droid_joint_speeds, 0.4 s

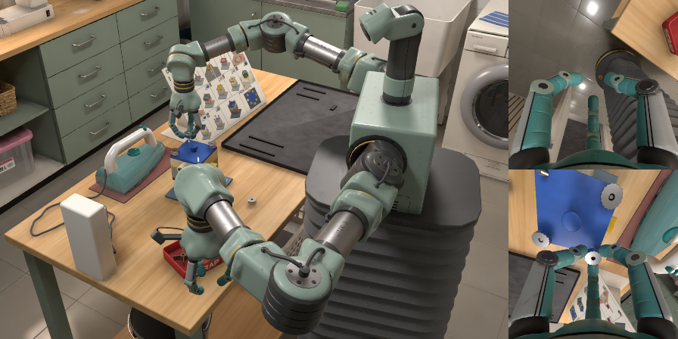R joints 104 23 -120 64 -93 89 -149, 625 -204 173, 0 0 -100, 92 -39 0, 20, tips 0 -18 146, 15 9 146, -16 9 146. L joints 116 82 -105 127 -121 119 -40, 336 403 225, 0 0 -100, 71 -70 0, 37, tips 0 27 146, 23 -13 146, -23 -13 146. Torso joints 434. Base. Camera 14 1153 1060, 23 -79 -57, -96 -28 0

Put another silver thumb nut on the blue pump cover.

[-0.04, 0.00, 0.00, -0.01, -0.01, -0.03, 0.01, 0.97, 0.000, 0.000, 0.000, 0.000, 0.000, 0.000, 0.002, -0.005, -0.002, 0.00, -0.01, 0.00, 0.00, 0.00, 0.00, 0.00, 0.74, 0.000, 0.000, 0.000, 0.000, 0.000, 0.000, 0.000, 0.000, 0.000, 0.000, 0.000, 0.000, 0.000]
